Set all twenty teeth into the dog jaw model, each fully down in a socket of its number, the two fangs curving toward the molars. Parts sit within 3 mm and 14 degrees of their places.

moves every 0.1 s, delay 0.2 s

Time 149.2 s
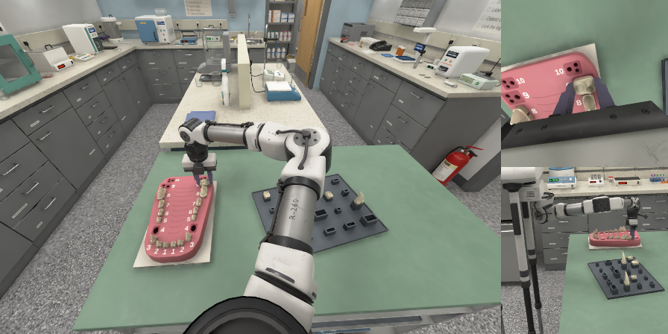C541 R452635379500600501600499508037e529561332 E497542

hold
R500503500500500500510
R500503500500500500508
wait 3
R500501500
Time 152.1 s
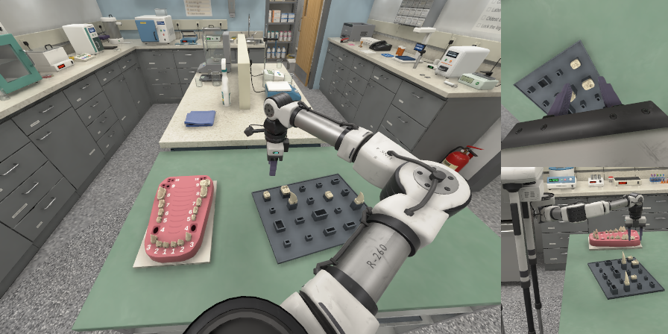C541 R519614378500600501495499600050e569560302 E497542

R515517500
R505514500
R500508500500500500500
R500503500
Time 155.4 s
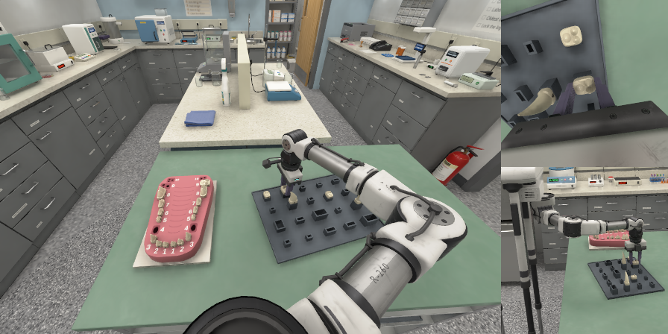C541 R532639378500600501471500596037e574573297 E497542

R473454501500491500500e491475509
R455464500500484500500e485483518
R440476500500479499500e479488526
R433486500499476500500e474493531
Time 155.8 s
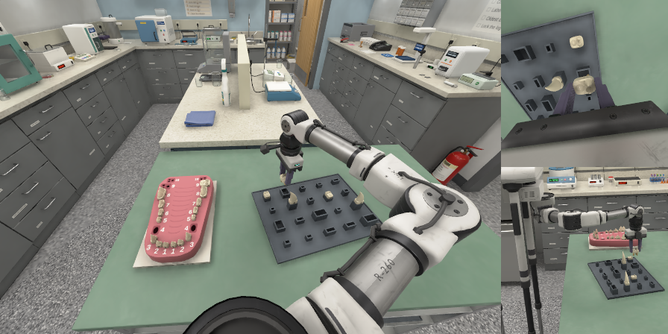C541 R525622378500600501463499593037e571564301 E497542

R429494500499476500500e470498534
R429498500500476500500e467500534
R428499500500476500500e463500534
R429500500500475501500e459499533
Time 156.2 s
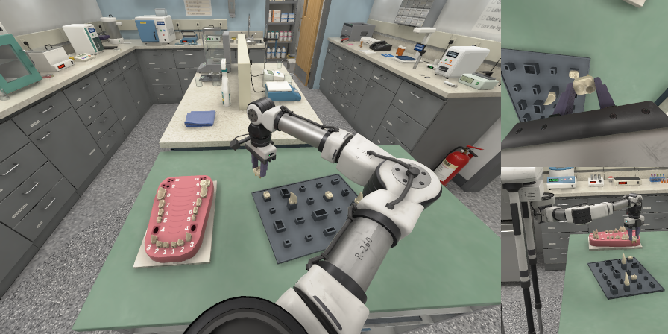C541 R497616377501600500435501576037e559563314 E497542

R429500501500475501500e455500532
R429500501501476500500e452502530
R429500500501476500500e447503529
R429500500500476500500e445503525
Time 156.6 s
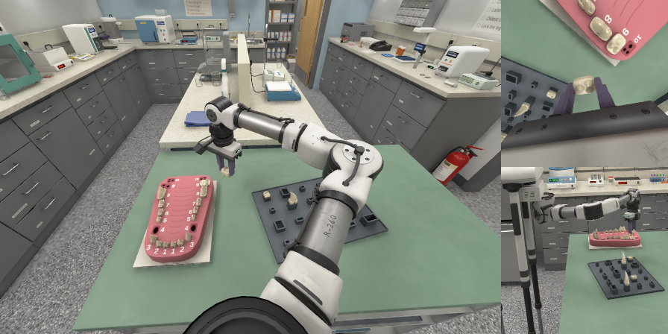C541 R472616377501600500415501553037e546562324 E497542

R429501500500476501500e444504521
R429503500500476501500e440505518
R431507500500477500500e440507513
R436511500501480500500e442508509
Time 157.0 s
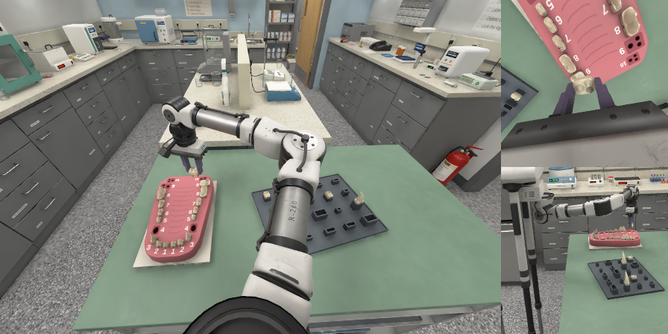C541 R443616376501600500402501521037e523563334 E497542

R452517500501487500500e455509505
R470520501501493501500
R487519501
R496515501
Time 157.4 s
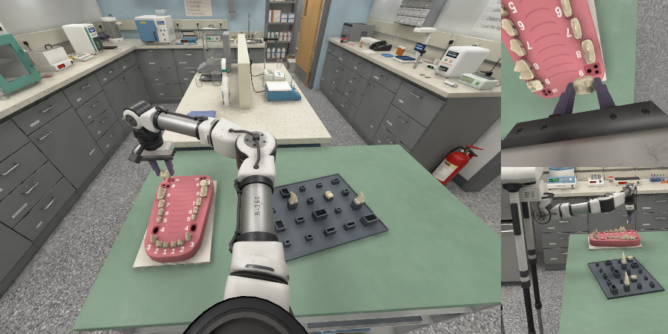C541 R416622375501600500400501492037e498567338 E497542

R500508500
hold
hold
hold
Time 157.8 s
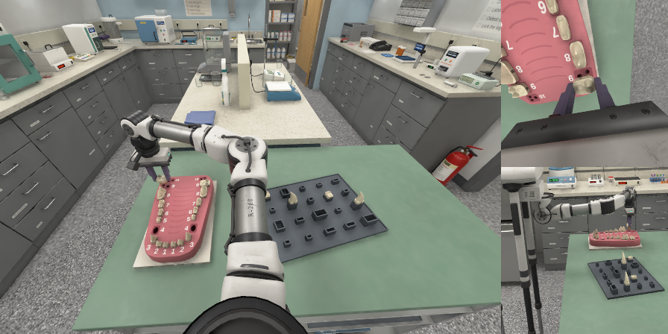C541 R414627376500600501400500491037e497570338 E497542

R500506500
R500513499499501500500
R500517499
R500515499
R500513499
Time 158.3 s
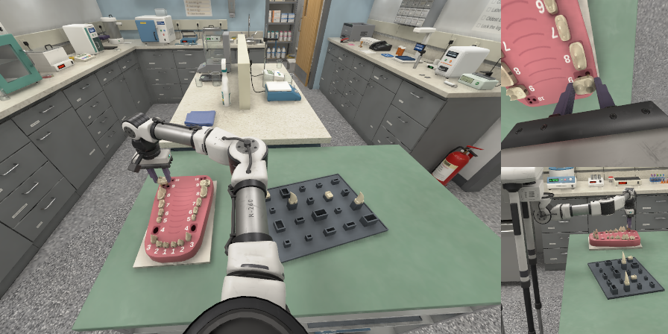C541 R414630375500600500400500492037e497573338 E497542

R500512499
R500508500
Re500499500
hold
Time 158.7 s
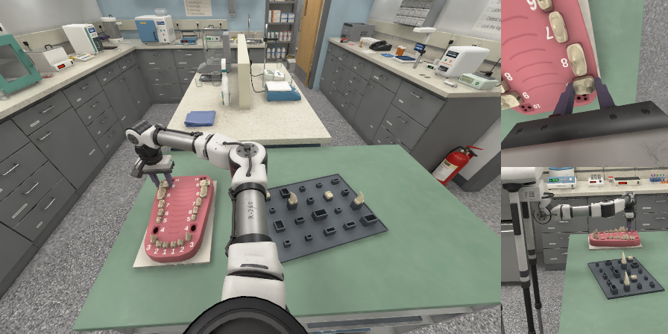C541 R414635375500600500400500492037e497575339 E497542

hold
R500502500500500500510
R500502500500500500508
hold
hold
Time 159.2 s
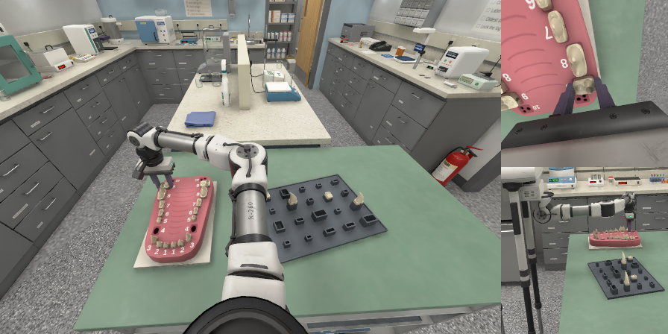C541 R414636375500600500400500492037e497575339 E497542

hold
R500500500
hold
hold
hold
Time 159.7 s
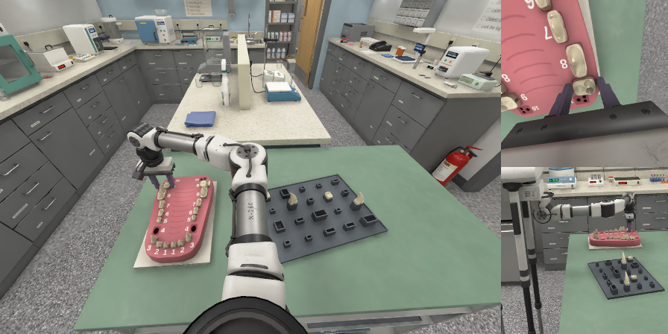C541 R414637375500600500400500492047e497575339 E497542

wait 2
R500490500
R501480500
R506473500
R514474500500503500495e514484498
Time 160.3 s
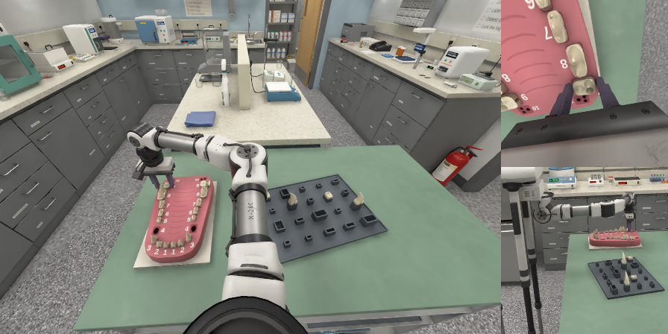C541 R414635375500600500400500492045e497575338 E497542

R532479499500510500500e530485497
R550485498500518500500e548489494
R563491497499524500500e559493490
R568495496499527500500e560493486
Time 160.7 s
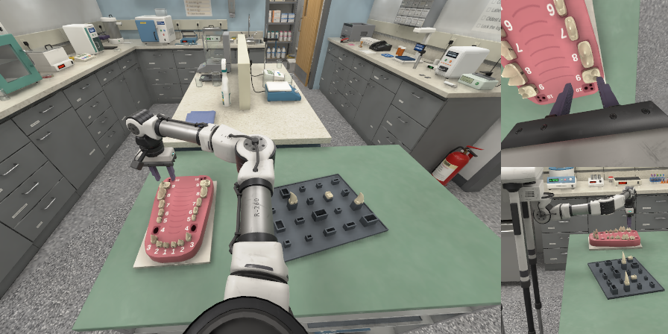C541 R420625375500600501400500498040e503568338 E497542

R569498496499528500500e561496481
R569499496499529500500e559496477
R569500497499529500500e554498475
R570500497500529500500e552498471
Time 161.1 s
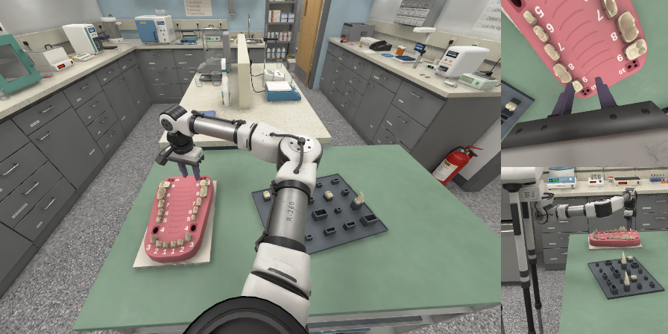C541 R446622374500600500406500533040e528566333 E497542

R569501496500528500500e549498468
R569501496499528499500e545497466
R569503497499528499500e541499465
R568507497499528500500e537502465
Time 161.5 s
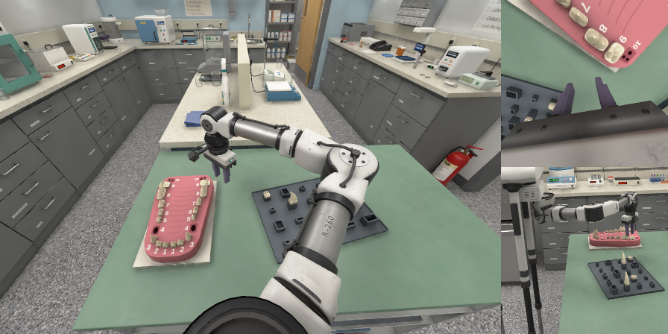C541 R475622374499600501426499568040e550565321 E497542

R564514497500526500500e533506466
R556521497500523500500e526509471
R538526498500516499500e516511482
R521528499499508500500e509512490
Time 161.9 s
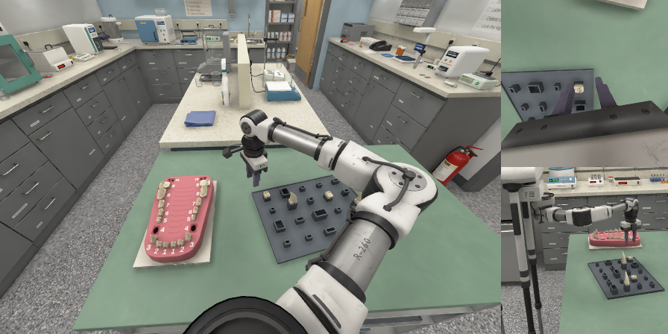C541 R505626373499600501461499592040e569567304 E497542

R507523500500502500500e503512498
R502516500e501509500
hold
R500502500
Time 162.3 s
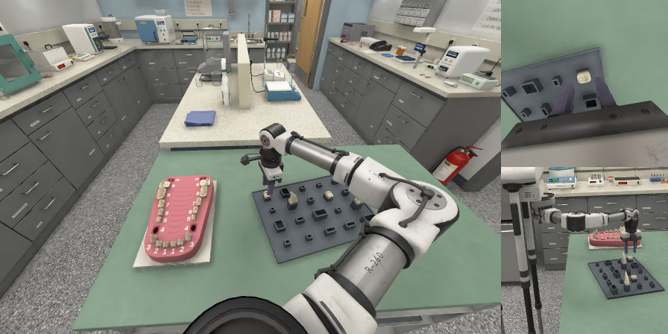C541 R513635373499600500472500596040e571570302 E497542

R500500500
hold
R500501500
R500507499500500499500
R500514499
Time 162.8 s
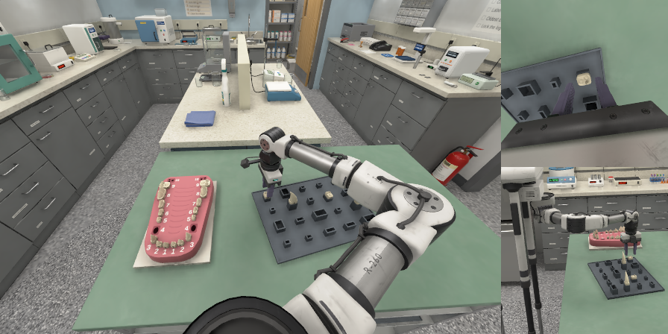C541 R513637373500600500472500596040e571572302 E497542

R499516499
R499513500
R500507500
hold
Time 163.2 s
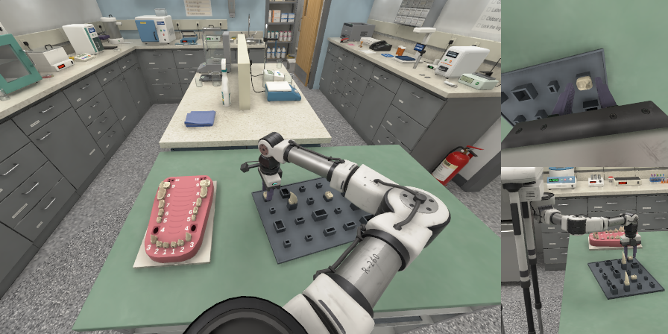C541 R513642372501600500472500596040e571574302 E497542

hold
R500500500500500500460
hold
hold
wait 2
